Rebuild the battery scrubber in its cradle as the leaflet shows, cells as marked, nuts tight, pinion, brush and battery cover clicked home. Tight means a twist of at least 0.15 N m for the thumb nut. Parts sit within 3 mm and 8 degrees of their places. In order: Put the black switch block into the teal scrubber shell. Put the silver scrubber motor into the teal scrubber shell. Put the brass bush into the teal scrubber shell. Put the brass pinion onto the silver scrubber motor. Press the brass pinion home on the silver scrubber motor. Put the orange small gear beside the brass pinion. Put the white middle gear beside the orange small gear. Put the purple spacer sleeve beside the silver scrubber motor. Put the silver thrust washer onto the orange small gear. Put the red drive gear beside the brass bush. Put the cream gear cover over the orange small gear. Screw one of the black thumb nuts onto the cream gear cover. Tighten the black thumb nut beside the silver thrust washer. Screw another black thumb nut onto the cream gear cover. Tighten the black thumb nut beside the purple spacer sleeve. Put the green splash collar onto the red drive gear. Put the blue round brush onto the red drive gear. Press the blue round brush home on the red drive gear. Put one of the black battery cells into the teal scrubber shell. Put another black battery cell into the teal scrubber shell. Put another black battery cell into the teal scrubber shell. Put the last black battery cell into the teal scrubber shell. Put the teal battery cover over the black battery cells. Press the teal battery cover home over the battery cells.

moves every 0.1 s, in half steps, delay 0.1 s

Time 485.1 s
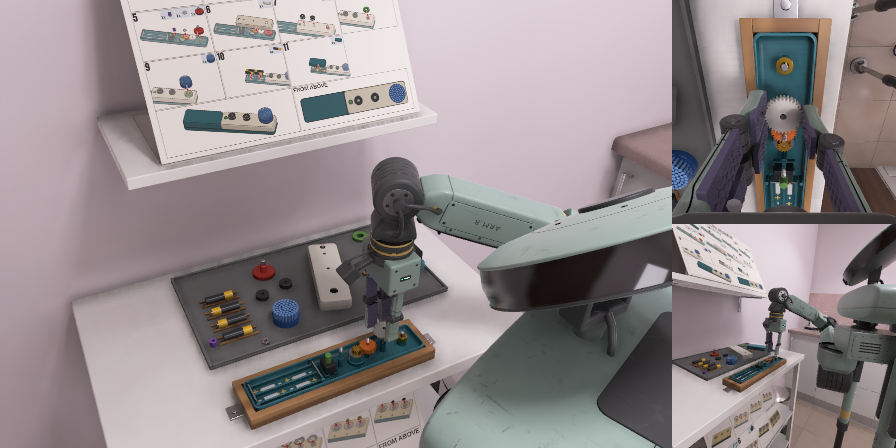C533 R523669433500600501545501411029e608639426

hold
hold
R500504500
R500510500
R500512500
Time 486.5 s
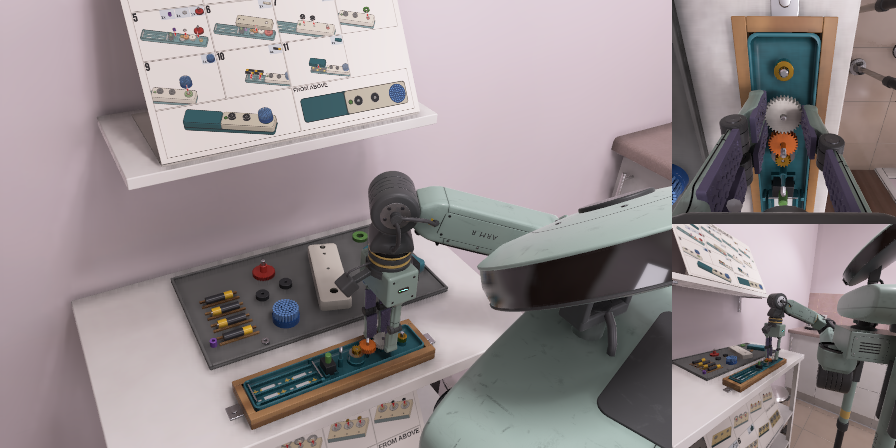C533 R523674433500600500545500411029e608642427

R500502500500500500506
hold
hold
R500494500
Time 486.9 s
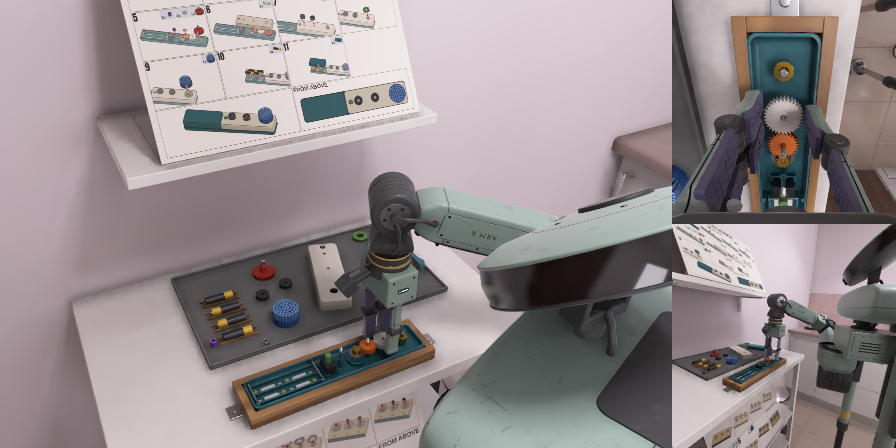C533 R523674433500600500545500411035e608642427

R500484500
R500472500
R500464500
R483466501500498500500
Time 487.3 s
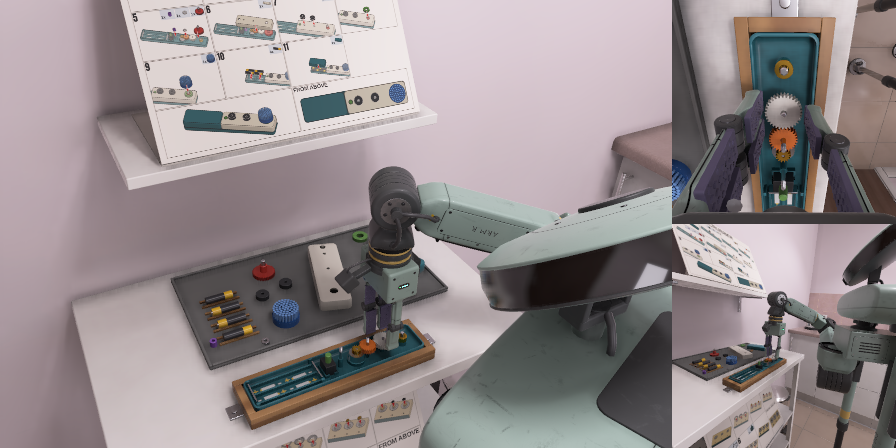C533 R523671433500600500545500411035e608641426

R453476502502494501500
R419488504504488501500e431476546
R397498506506484502500e407488565
R382508508509482505500e397490564
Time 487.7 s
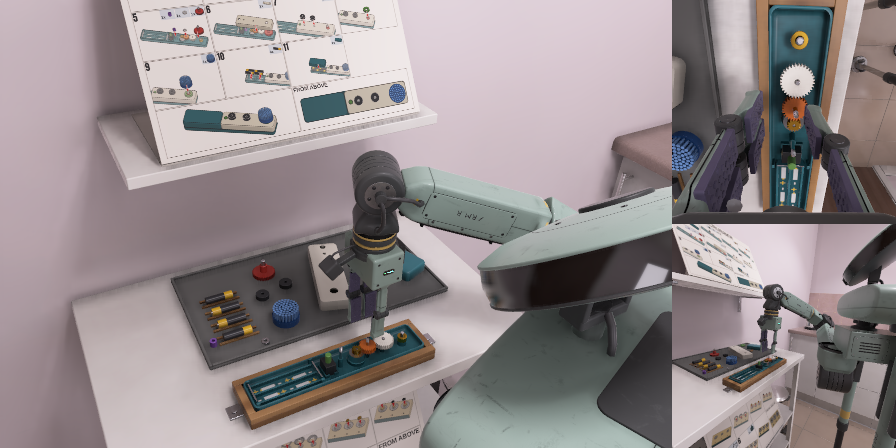C533 R514666434500600501549501413035e599636431

R372514510510482506500
R363520511513482506500
R365522510515482507500
R367524509516482509500e382514541
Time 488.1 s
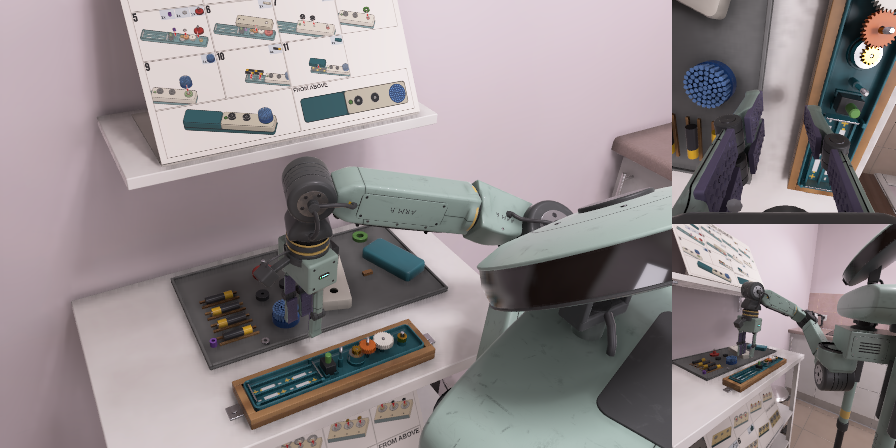C533 R489668435497600508560508420035e577632442

R373524509515482510500e389526536
R386524509513484509500e405516521
R401520507512486508500
R432514505509490505500
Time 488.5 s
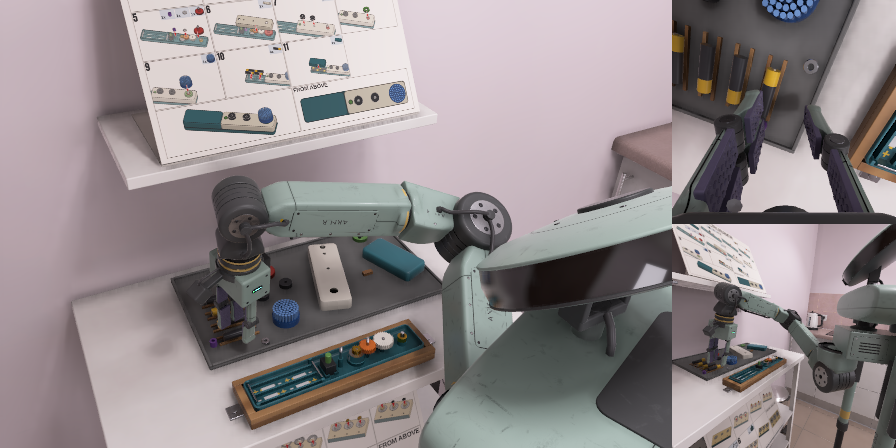C533 R462673437490598516569518430035e553634448

R466508502505494504500
R492502501503498503500
R502500501
hold
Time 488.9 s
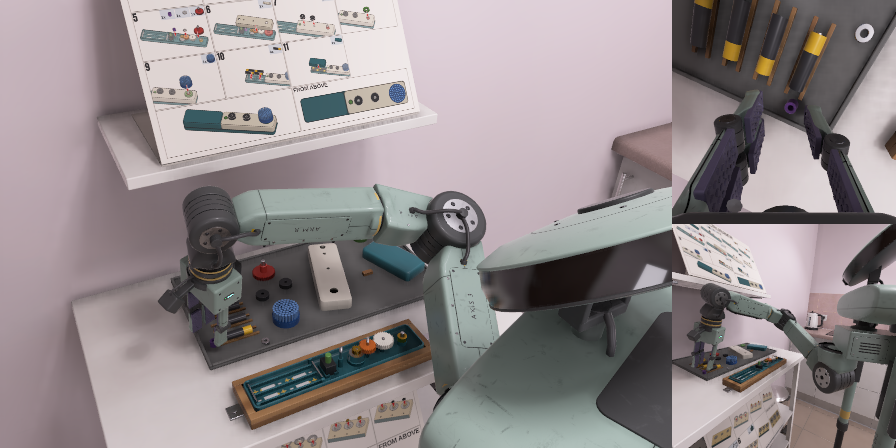C533 R453675437488597520572523434035e546634449

hold
R500500500500500500487
hold
hold
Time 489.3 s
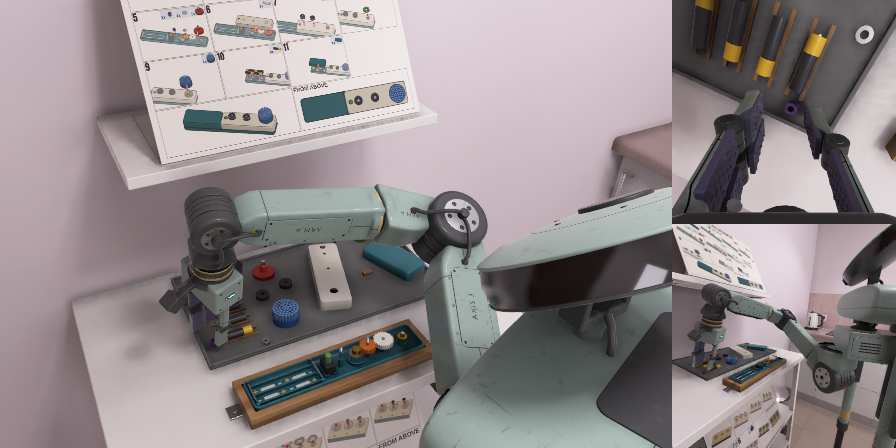C533 R453675437487597520571523434035e547634449

hold
hold
hold
R500502500497498503500
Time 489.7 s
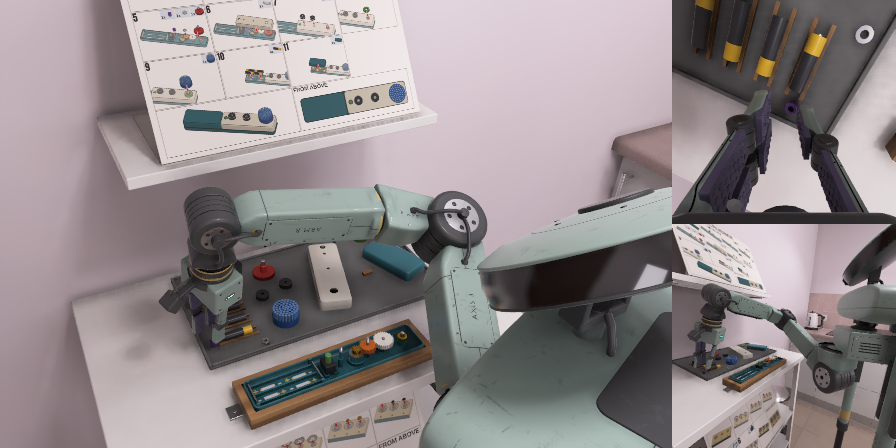C533 R453675437487597520571523434022e546634449

R504510501485488514500
R506520502473480519500
R502526504471484491500
R493524502479494458500
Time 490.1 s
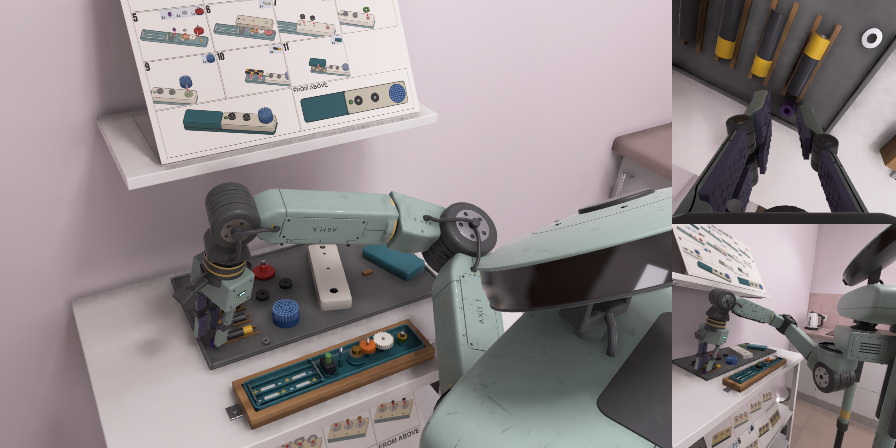C533 R454677438479597506575521438022e552641452

R491512498491498458500
hold
hold
hold
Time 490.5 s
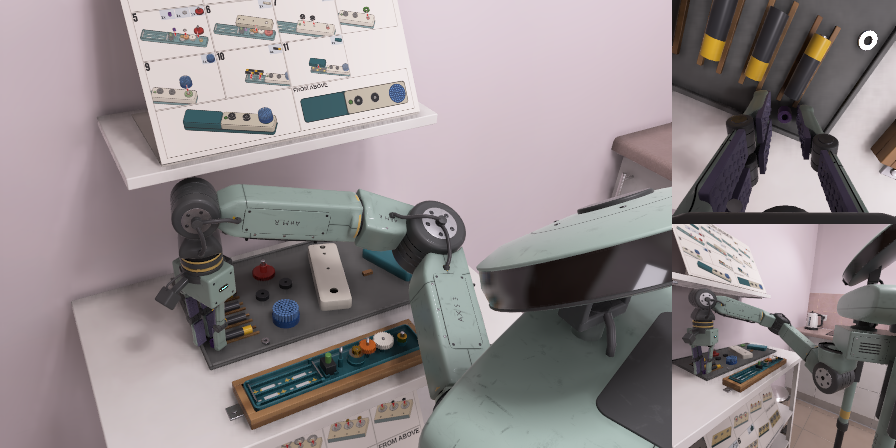C533 R453680438501600500579500438022e540640451

R498500499500500500485
hold
hold
hold
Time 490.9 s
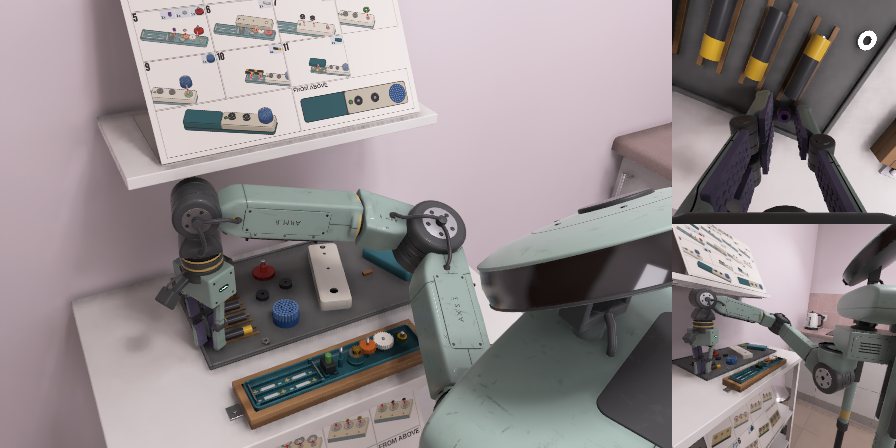C533 R453680438501600500579500438015e540640451

hold
hold
hold
R500500500500500500497
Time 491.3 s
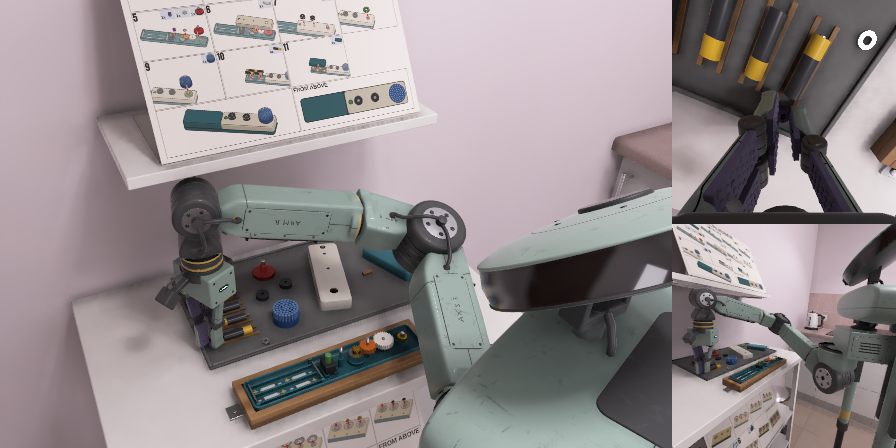C533 R453680438501600500579500438008e540640451

R500500500500500506500
R504492501506500529500
R508482499511500552500
R508472499509500542500
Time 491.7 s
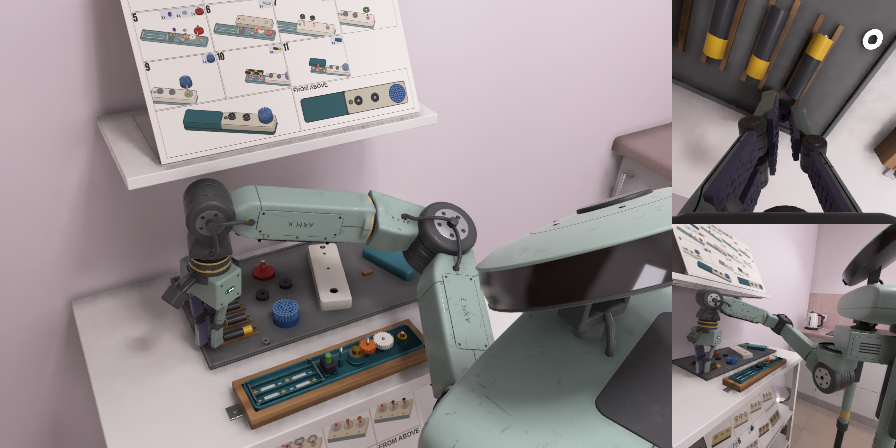C533 R454679438487599503578512439008e544641452

R508470497503502518500
R529472491496510499500
R561472484492522491500
R588470478491530486500
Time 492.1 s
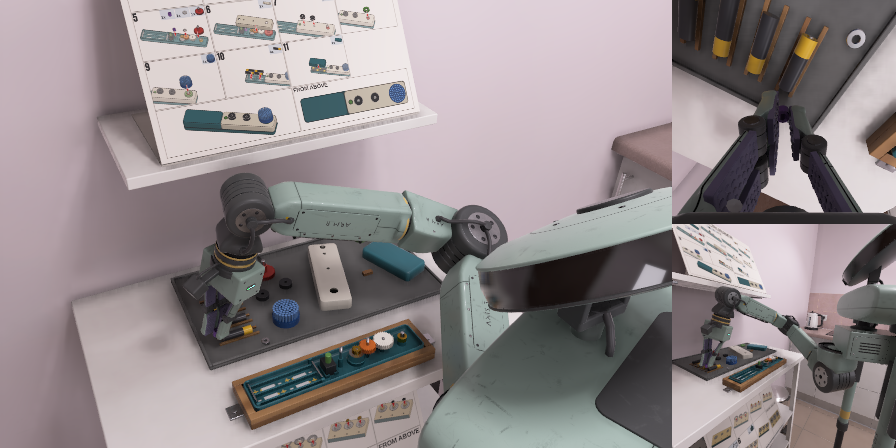C533 R458673436476597505573522435008e556642452

R604470471490534484500
R615470468489538482500
R620472469489540482500
R617476469492540482500
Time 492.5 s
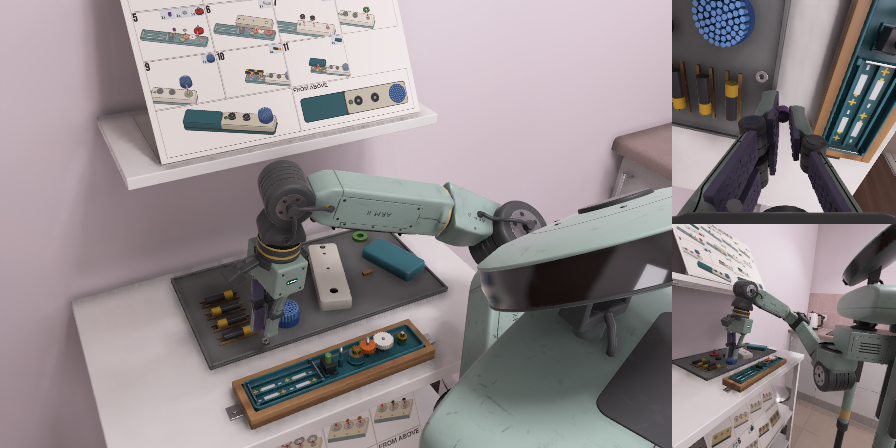C533 R480667431487599503556510418008e570636447

R614480469492538482500
R597486473495534485500e561492466
R579494479495528488500e547504477
R549506487498518490500
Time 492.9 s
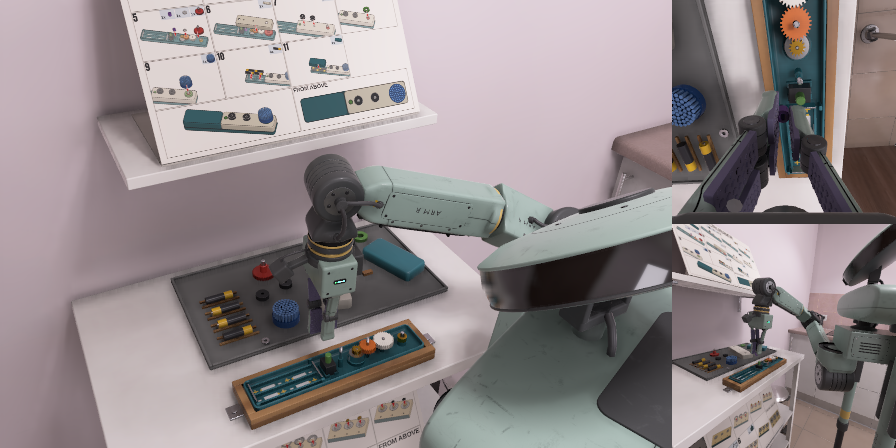C533 R502663425497600502533502406008e586633439

R520514496
R503512500
hold
hold
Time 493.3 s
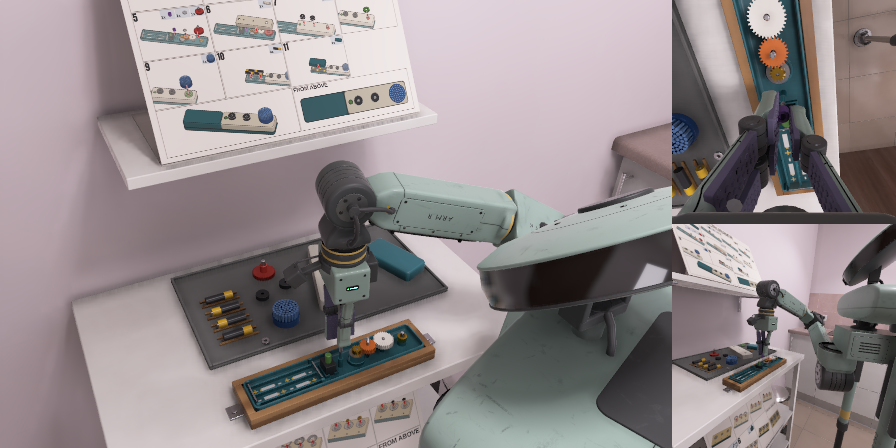C533 R506665424500600501529501404008e590635437

hold
R500506500
R500510500497500500500
R500512500
R500512500
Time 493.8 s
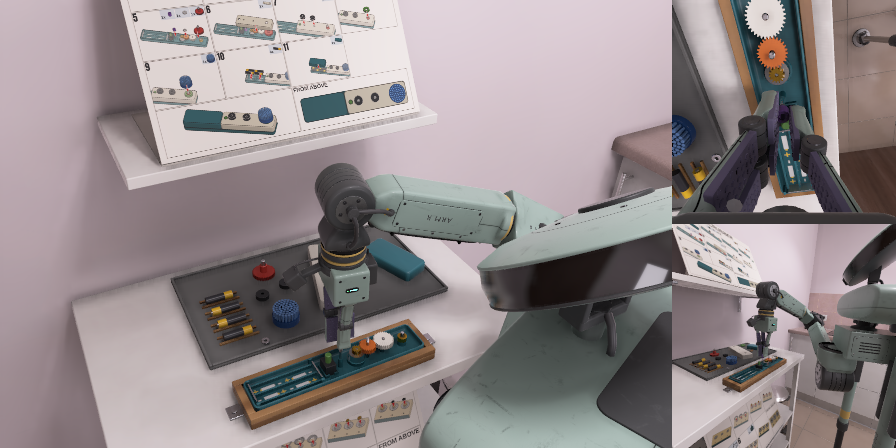C533 R506666424500600500529500404008e590635438

R500516500
R500520500
R500524500
R500522500
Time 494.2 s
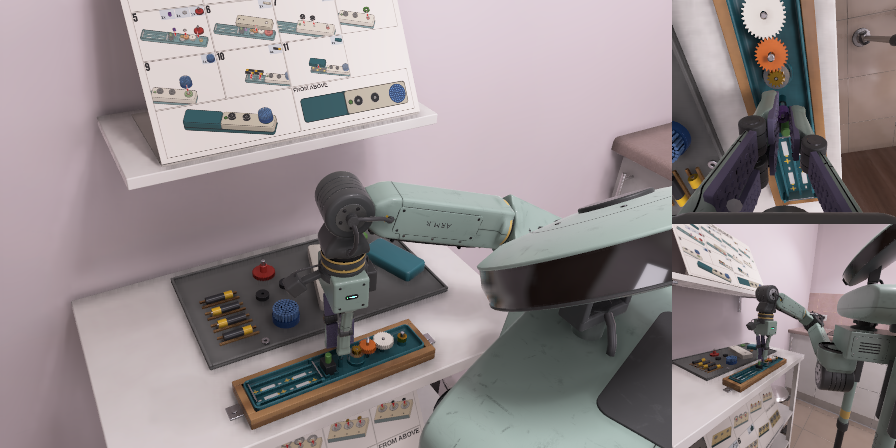C533 R506670424500600500529499404008e590637438

R500516500
R500510500
hold
hold
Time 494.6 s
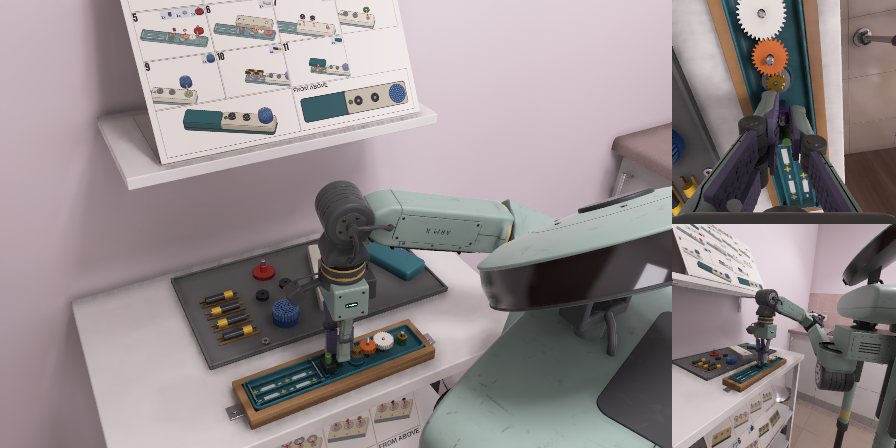C533 R506673424500600500529500404008e591639439

hold
R500500500500498500519
hold
hold
hold
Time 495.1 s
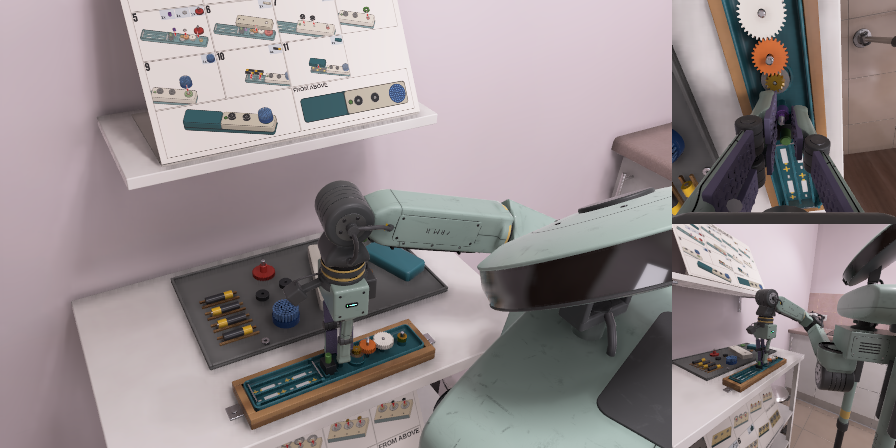C533 R506673424500600500529500404015e591639439

hold
hold
R500494500
R500484500
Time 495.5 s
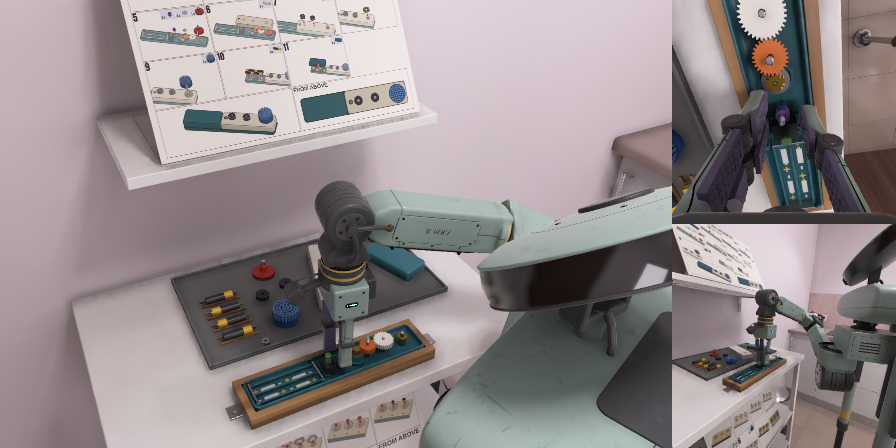C533 R506673424500600500529500404027e591639439

R500474500
R500470500
R486472507502514504500
R463482518502538507500e480482501
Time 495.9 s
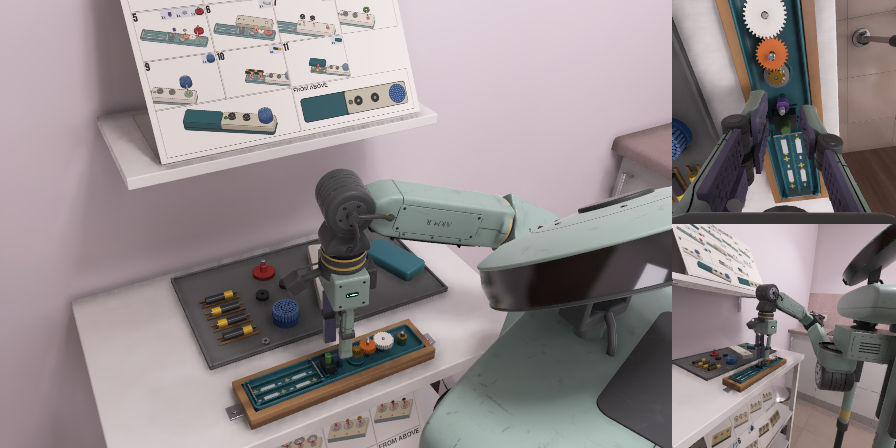C533 R506667424500600500529500404027e590637438

R438496531501560514500e472490510
R422508541500574518500e471488509
R416514549497582521500e469502518
R416516551495584524500e465520528
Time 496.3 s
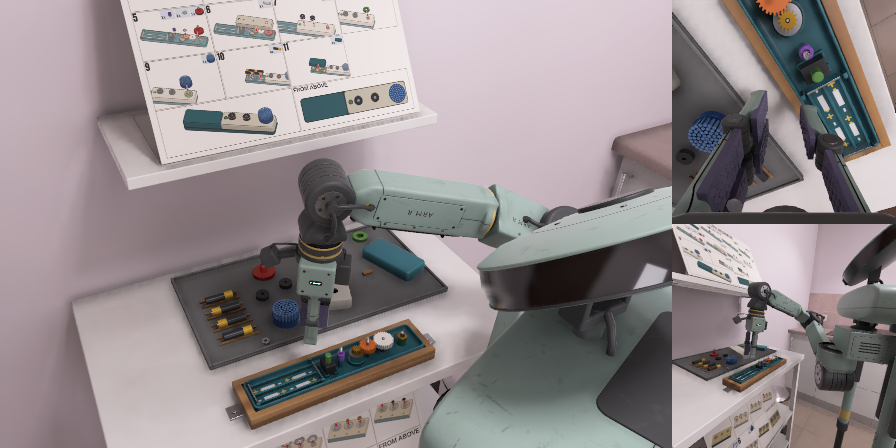C533 R492667431491600502484501401027e585633439

R420520550493578526500e468530531
R428520543493568523500e476522522
R447514534494550519500e481518516
R474508517498526511500e492514509
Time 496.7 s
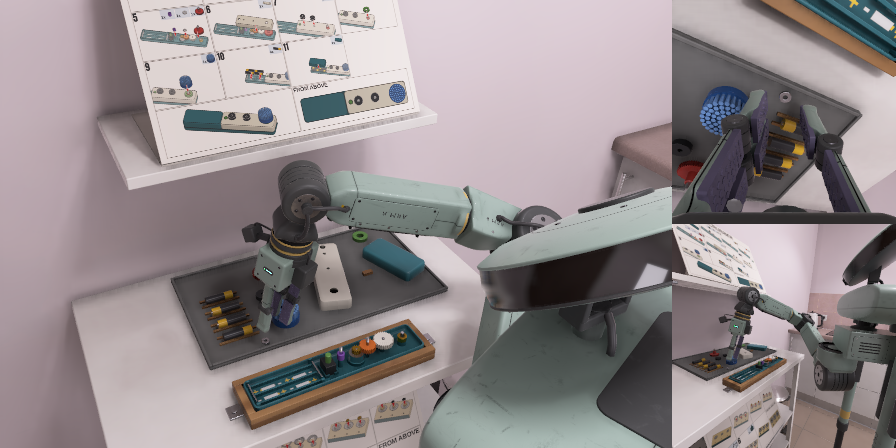C533 R477671440477597505438489422027e578637445

hold
hold
hold
R501524498
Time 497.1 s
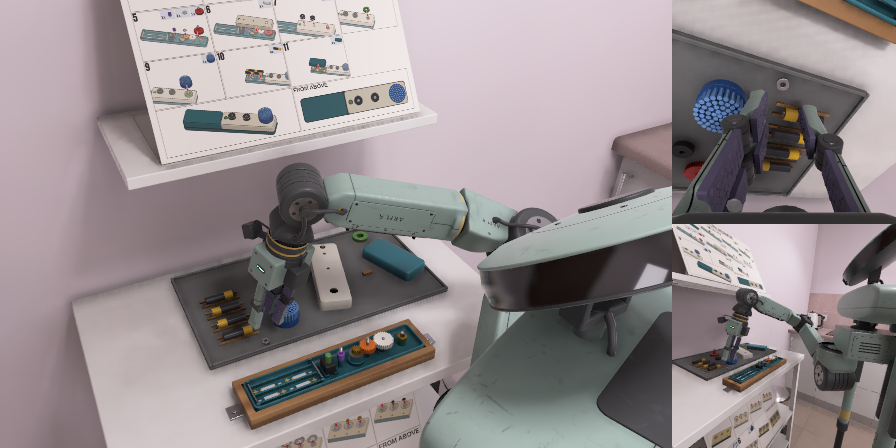C533 R475671442474596507433487427027e577639446

R498546499500500494500
R496544502492500469500
R492524503486500449500
R492518501489500458500
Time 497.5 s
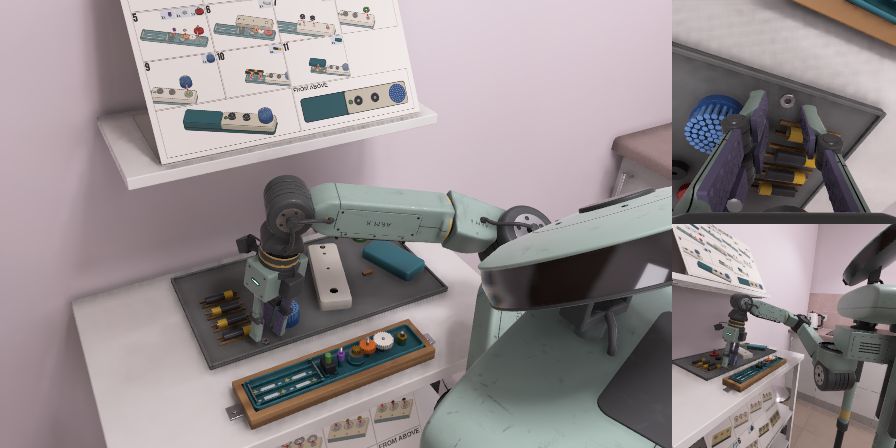C533 R475678442487599503432493427027e573639447

R496520499
R503514500
hold
hold
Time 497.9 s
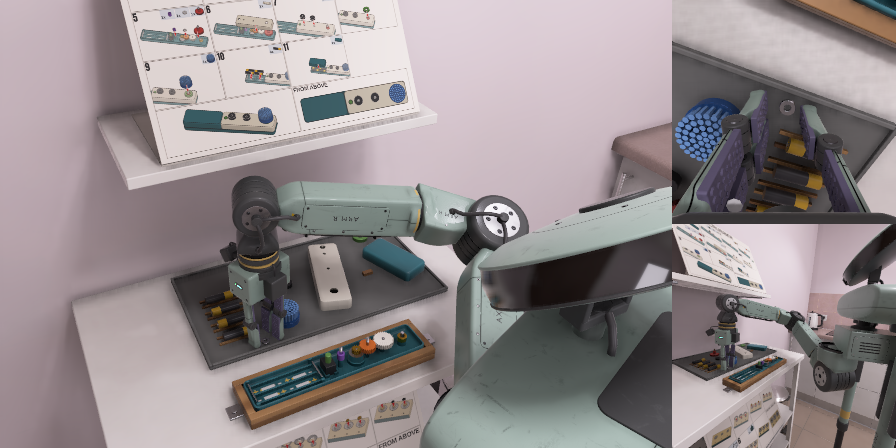C533 R474681442500600500431500427027e563635448

R500504497
R498504496
hold
R498504496
hold
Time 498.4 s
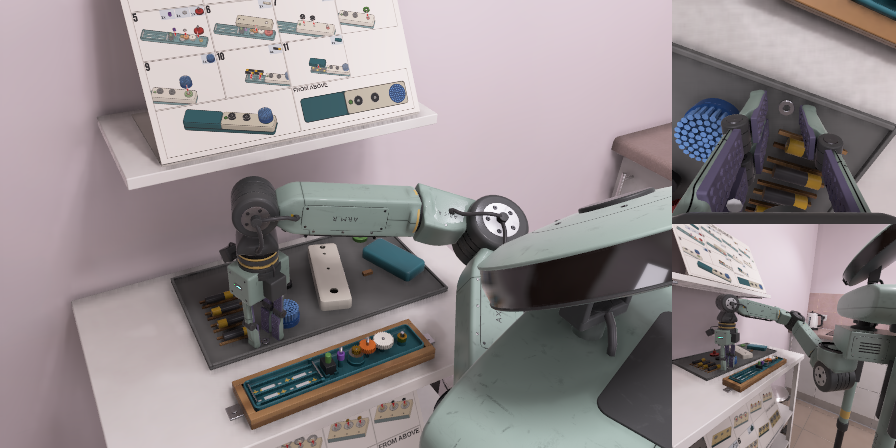C533 R474681442500600500431500427027e562635448

hold
R500504497500500500482
hold
hold
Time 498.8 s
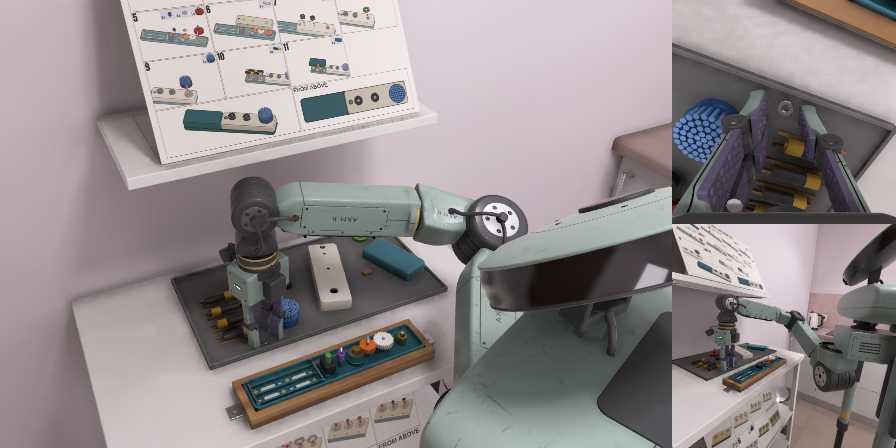C533 R473681441500600500431500427026e562635448

hold
hold
hold
R500500500
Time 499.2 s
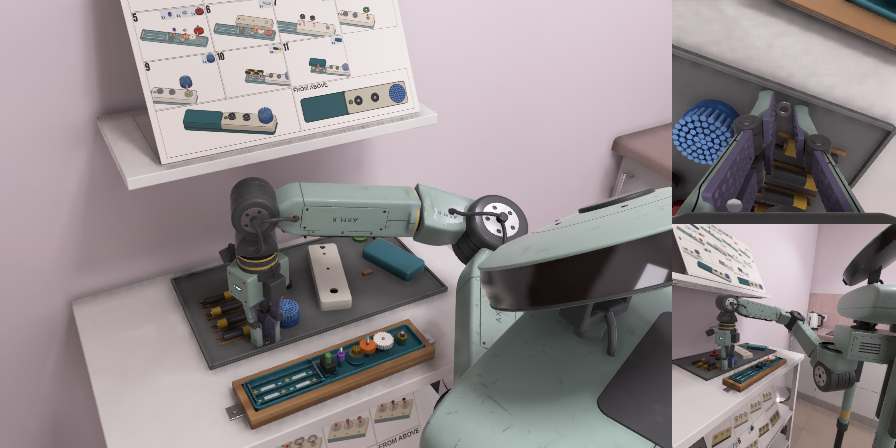C533 R474681441500600500431500428013e562635448

R500492500500498500495
R500482497503498503500e501498498
R501474496519500511500e516508500
R509472492535496520500e538510496
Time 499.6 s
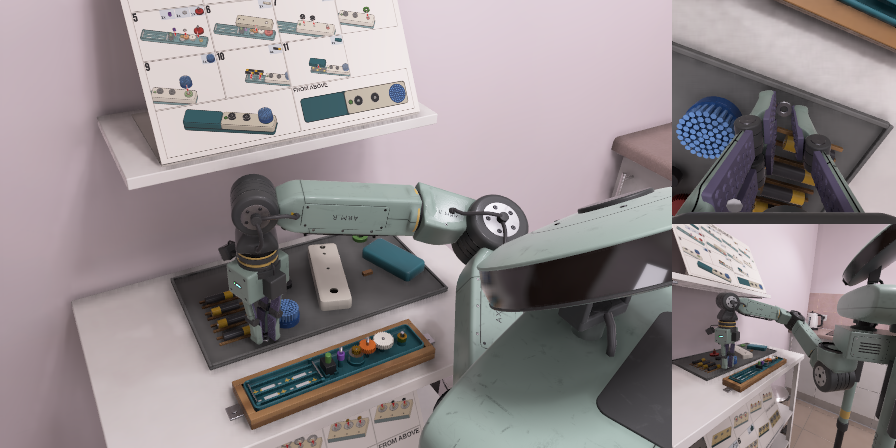C533 R473679441499600502432501427013e562635448

R537468485534472516500e558512492
R567466478518444500500e570512487
R593464475505422485500e574520485
R610464471497408476500e574524482
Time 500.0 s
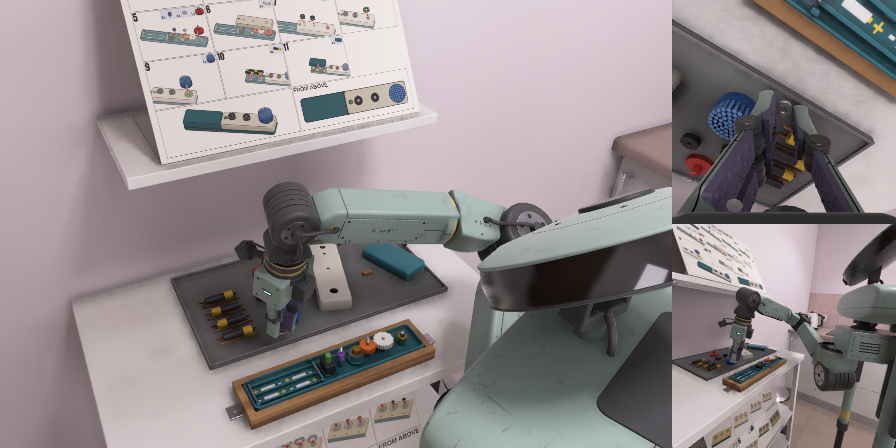C533 R483672438488597519452511413013e573637446

R615464468490402472500e576510471
R615468468484402473500e580492453
R604474471481410479500e578482443
R588482475483424483500e567482447
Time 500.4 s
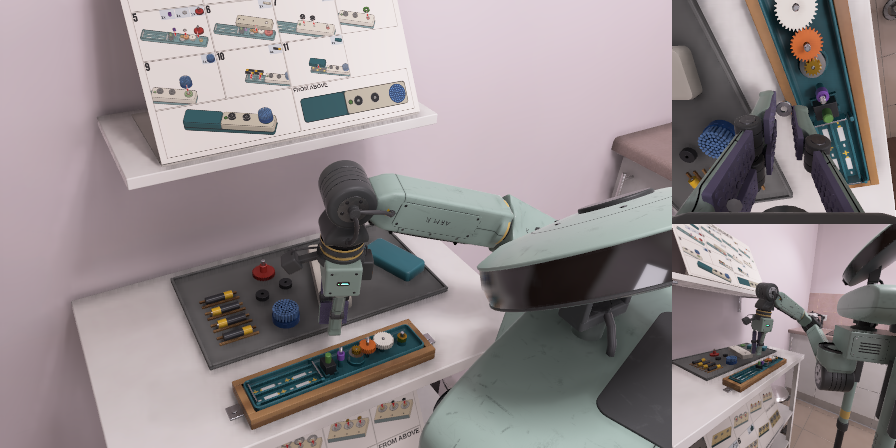C533 R506666432495600507519508402013e589640440

R550500485488454490500e538492469
R519512493
R503512500
R500504500
